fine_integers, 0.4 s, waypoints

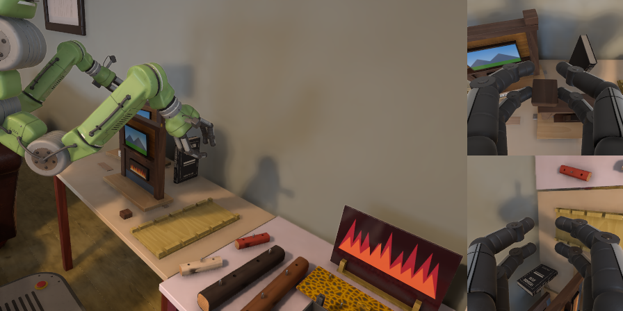R 469 -440 337, 66 -14 -73, -74 -1 -67, 24, tips 18 -20 146, 18 20 147, -18 20 147, -18 -20 147. L 538 139 384, 80 -2 -60, -2 -100 0, 25, tips 19 20 147, 18 -20 147, -18 -22 147, -18 22 147. Base. Camera -99 -1047 627, 71 61 -35, 68 -72 11
46856,-43956,33719,-17982,18744,-8428,2416,1846,-2003,14646,1842,2014,14674,-1842,2024,14657,-1842,-2011,14685,53789,13930,38354,28033,-367,14005,2453,1872,2025,14700,1842,-2028,14656,-1842,-2220,14704,-1842,2229,14705,0,0,0

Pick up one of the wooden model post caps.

46913,-43922,33701,-17989,18743,-8433,2424,1846,-2009,14645,1842,1997,14670,-1842,1984,14651,-1842,-2034,14693,53223,13447,36572,27970,47,14345,2479,1868,2041,14704,1842,-2049,14704,-1842,-219,14001,-1842,230,14002,-3,-19,0
